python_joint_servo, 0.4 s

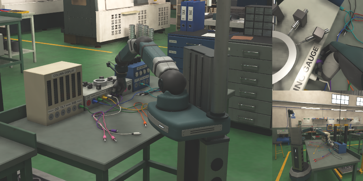R joints 91 66 52 51 71, 88 -703 28, 57 4 -82, -76 -37 -54, 0, tips 9 38 103, 19 56 108, 7 45 63. Torso joints 665. Base. Camera 832 1565 767, -35 -89 -28, -93 36 0
arm.servo_j([1.581, 1.157, 0.906, 0.885, 1.232])
arm.gripper.move(0.000)
arm.move_thumb(0.009, 0.038, 0.103)
arm.move_index(0.019, 0.056, 0.108)
arm.move_middle(0.007, 0.045, 0.063)
torso.move(0.665)
base.move(0.000, 0.000, 0.000)

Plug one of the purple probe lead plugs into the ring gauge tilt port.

arm.servo_j([1.576, 1.154, 0.908, 0.878, 1.227])
arm.move_thumb(0.020, 0.056, 0.092)
arm.move_index(0.024, 0.033, 0.089)
